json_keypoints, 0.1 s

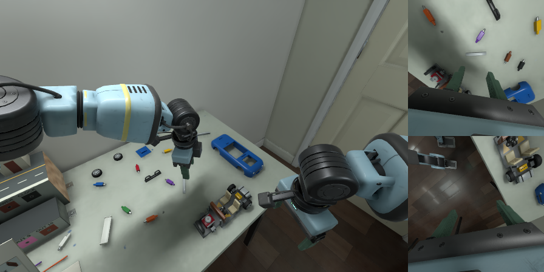R 355 -206 124, 2 -4 -100, 95 31 1, 90. L 539 51 101, 2 -2 -100, 98 -18 2, 50. Base. Head 0 42. Camera 169 0 574, 74 0 -67, 0 -100 0
{"right": {"points": [352.4, -201.1, 243.5, 302.6, -223.4, 123.3, 407.4, -189.0, 124.1]}, "left": {"points": [536.6, 53.5, 220.8, 572.9, 45.2, 101.5, 504.2, 57.8, 100.1]}, "base": [0.0, 0.0, 0.000], "head": [0.002, 0.734]}

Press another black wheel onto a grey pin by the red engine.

{"right": {"points": [352.4, -201.0, 243.6, 302.7, -223.4, 123.3, 407.5, -188.9, 124.1]}, "left": {"points": [564.1, 101.9, 219.8, 596.4, 84.1, 100.4, 534.6, 116.8, 99.2]}, "base": [0.2, 0.0, 0.000]}
